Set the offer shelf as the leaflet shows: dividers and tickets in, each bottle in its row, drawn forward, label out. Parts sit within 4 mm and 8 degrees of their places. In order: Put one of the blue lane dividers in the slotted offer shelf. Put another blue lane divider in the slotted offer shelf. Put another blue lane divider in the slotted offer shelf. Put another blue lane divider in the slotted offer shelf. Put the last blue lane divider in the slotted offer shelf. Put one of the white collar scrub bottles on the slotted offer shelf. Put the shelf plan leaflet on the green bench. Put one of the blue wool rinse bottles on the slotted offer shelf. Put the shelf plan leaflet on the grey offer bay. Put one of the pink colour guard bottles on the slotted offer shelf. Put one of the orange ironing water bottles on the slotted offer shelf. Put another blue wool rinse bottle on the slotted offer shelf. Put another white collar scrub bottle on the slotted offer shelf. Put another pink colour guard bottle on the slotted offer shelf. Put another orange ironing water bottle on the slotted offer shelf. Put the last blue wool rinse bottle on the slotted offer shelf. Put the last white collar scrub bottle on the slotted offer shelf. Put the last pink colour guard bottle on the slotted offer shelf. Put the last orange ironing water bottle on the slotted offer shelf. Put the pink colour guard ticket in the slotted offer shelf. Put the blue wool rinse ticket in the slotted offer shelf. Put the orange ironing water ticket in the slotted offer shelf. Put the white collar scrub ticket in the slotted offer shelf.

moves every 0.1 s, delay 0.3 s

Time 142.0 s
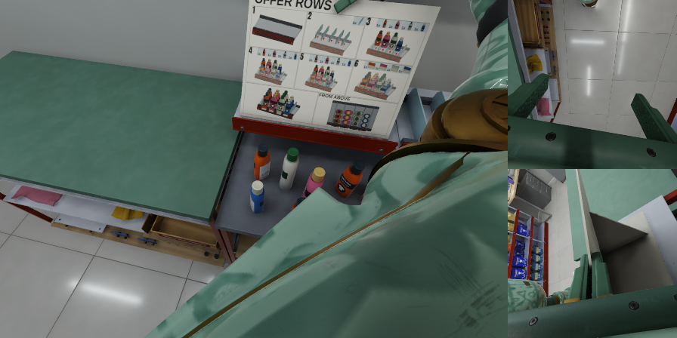C556 R547558401419557486520550585003e593535337 L381529226500600500459500409110e392502161 E459556

hold
R500499500501500501529
hold
R500500500
hold
R500499501500501501500
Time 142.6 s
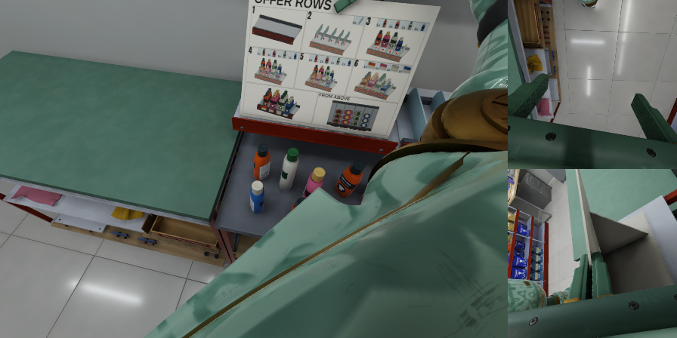C556 R547558401419556486519549585030e593535337 L382529226500600500459500409110e392502161 E459556

R501492505501503505500
R502483509503506510500
R502479511503507512500
R501478509502507511500
R492481500498507505500
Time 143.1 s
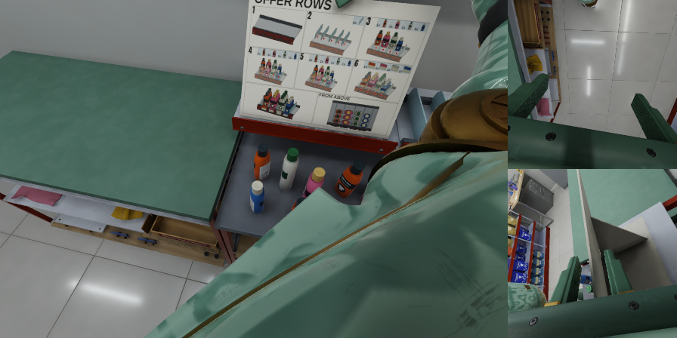C556 R548554403414550491519549585032e594535336 L382529226500600500459500409110e392502161 E459556

R483484489493506497500
R472487478487508491500
R464492470484510488516
R460505466482512487500
R458519466480514486500
